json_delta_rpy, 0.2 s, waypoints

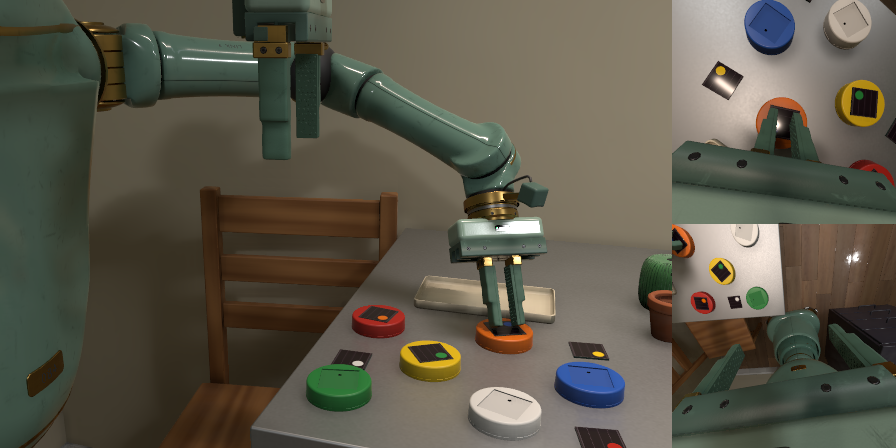R 412 -1 287, 0 0 -100, 0 -100 0, 110. L 624 234 35, 14 -48 -87, -95 -30 1, 18. Camera 528 -531 357, -14 95 -27, 99 15 0

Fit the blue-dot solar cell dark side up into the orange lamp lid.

{"right": {"position": {"x": -0.1, "y": 0.0, "z": 0.1}}, "left": {"position": {"x": 0.3, "y": 0.0, "z": -1.8}}}
